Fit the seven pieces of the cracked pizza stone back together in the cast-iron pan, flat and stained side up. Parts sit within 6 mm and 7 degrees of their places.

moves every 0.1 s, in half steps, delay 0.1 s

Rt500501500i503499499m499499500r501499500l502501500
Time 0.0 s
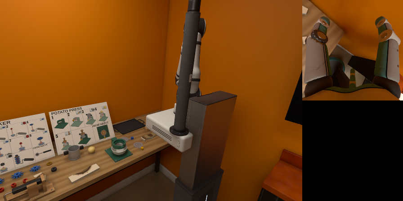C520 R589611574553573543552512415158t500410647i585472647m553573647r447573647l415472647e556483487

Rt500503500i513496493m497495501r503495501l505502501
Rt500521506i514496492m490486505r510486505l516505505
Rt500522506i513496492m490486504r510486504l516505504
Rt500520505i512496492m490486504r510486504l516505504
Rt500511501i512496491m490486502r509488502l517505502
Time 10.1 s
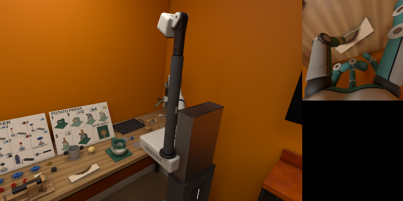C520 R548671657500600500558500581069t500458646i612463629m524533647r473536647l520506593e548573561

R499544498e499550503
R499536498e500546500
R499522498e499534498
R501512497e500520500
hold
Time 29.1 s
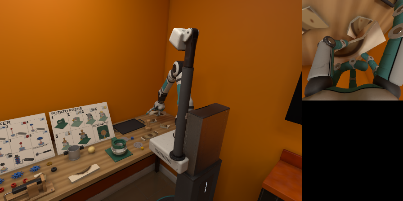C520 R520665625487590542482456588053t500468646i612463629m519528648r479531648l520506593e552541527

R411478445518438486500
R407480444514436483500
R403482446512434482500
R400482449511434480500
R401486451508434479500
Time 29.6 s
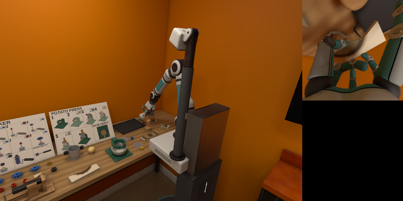C520 R495660611475587543430453554053t500468646i612463629m519528648r479531648l520506593e549538518

R402490453506434478500
R403492457499436478500
R408496459493440475500
R414500463489442474500
R417504464486444473500
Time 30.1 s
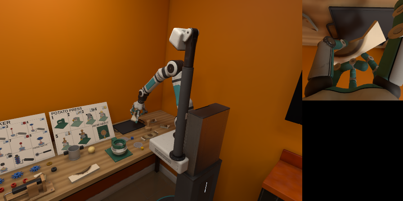C520 R469660599475593527404473505053t500468646i612463629m519528648r479531648l520506593e540541521

R420506465484444472500
R423512463482446473500
R423522463483444475500
R425532462484444478500
R432546464487450484500
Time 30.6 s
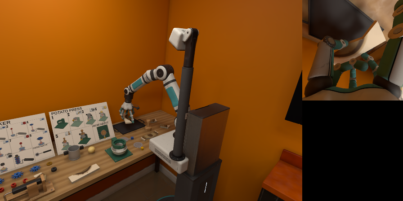C520 R448666588492600504410494457053t500468646i612463629m519528648r479531648l520506593e521552529

R445556467491458489500
R465558478495470493500
R482550488497484499500
R493536494499494503500
R499520498501498502500
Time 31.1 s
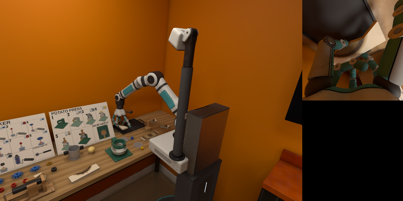C520 R439680583498600497422497438053t500468646i612463629m519528648r479531648l520506593e510562533

R504508498
hold
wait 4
R503496501
hold
hold
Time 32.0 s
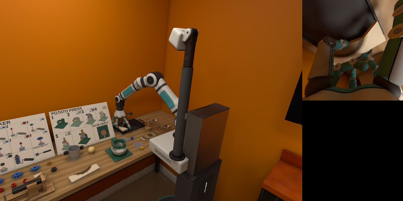C520 R439681583498600498422497437053t500468646i612463629m519528648r479531648l520506593e510563534

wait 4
R507500501497498503500
R510506502495498504500
R510512502
R506514499498500501500
R504512500
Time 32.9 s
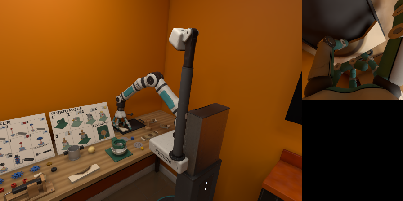C520 R440684583496600495423494437053t500468646i612463629m519528648r479531648l520506593e510564535

R503508501
R502504499
R502502499
hold
Rt500500501m496491497
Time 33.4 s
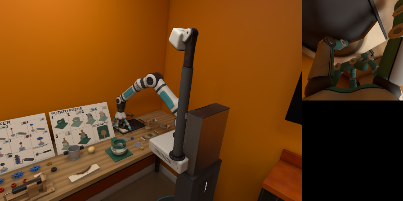C520 R440686583496600495423494437053t500468646i612463629m519528648r479531648l520506593e509564536

Rm497490497
Rt500500501m498489497
Rt500494500m503500499r496505500
Rt500492499m504503499r497505500
Rt500495497m502504499
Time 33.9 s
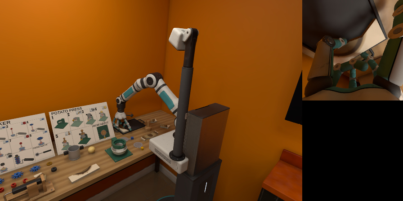C520 R440686583496600495423494437058t500460648i612463629m520526647r479531647l520506593e509565536

Rt500496499m502507500r497506500
Rt500501500m501506501r496507501
Rm501504501r497505501
Rt500502501r499501500
Rt500501500m501500500r500498499
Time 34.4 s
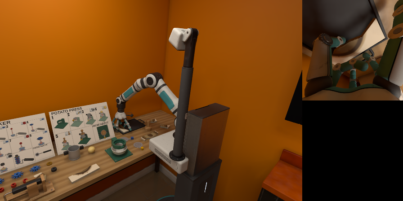C520 R440686583496600495423494437067t500459647i612463629m523532647r475535647l520506593e509565536

hold
Rm501500499r500498499
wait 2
R501498497m501501500
R498498494
R497498493
R497498493
R498498494t500501499
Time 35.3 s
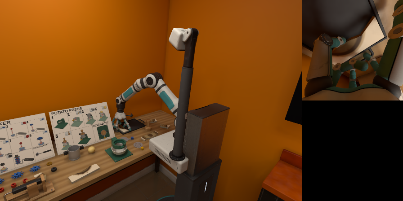C520 R439686582496600495423494437067t500458647i612463629m524533647r475535647l520506593e509565535

R498498494t500502499
Rt500503498
R500498496t500504498
Rt500504499
R502496499t500504500
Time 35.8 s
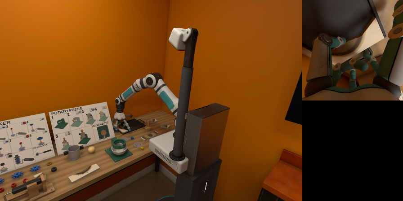C520 R438686581496600495423494437067t500459646i612463629m524533647r475535647l520506593e508565535

R503492501
R503488501t500505501
R503480501
R504472500t500503500
R507464501500502500500t500502499
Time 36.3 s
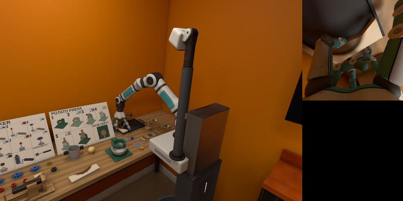C520 R438682581496600495423494437065t500462647i612463629m524533647r475535647l520506593e510563534

R514460503501506502500t500498499
R536448508508516509500t500497500
R561438515514528518500t500497500
R576440520520536526500
R580450520523540529500
